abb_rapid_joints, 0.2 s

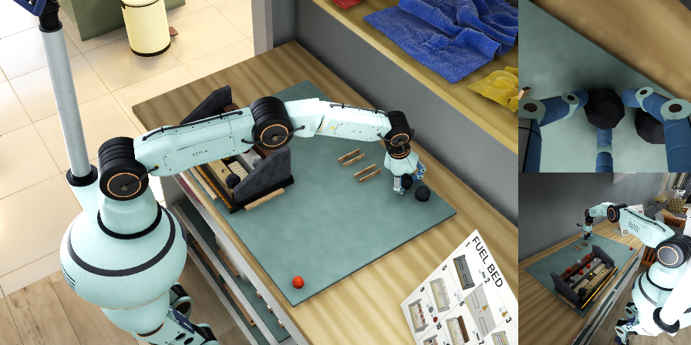R joints 20 70 37 10 52 64, 722 -232 35, 28 1 -96, 4 -100 0, 41, tips 0 -28 147, 24 14 147, -25 14 147. Torso joints 309. Base. Camera -273 -1142 1436, 34 61 -72, 85 -53 -5
MoveAbsJ [19.5,70.4,37.3,9.9,52.5,63.6], vmax, fine, tool0;
g_MoveTo 40.5;
Set_thumb [0.0,-28.1,146.5];
Set_index [24.4,14.4,146.8];
Set_middle [-24.6,13.9,146.5];
Set_torso [308.9];
Set_base [0.0,0.0,0.0];

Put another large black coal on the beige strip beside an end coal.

MoveAbsJ [19.5,68.2,38.2,9.2,54.2,63.1], vmax, fine, tool0;
g_MoveTo 24.4;
Set_thumb [0.0,-21.7,143.9];
Set_index [13.2,7.2,142.0];
Set_middle [-12.1,7.5,141.8];
Set_base [0.1,0.0,0.0];
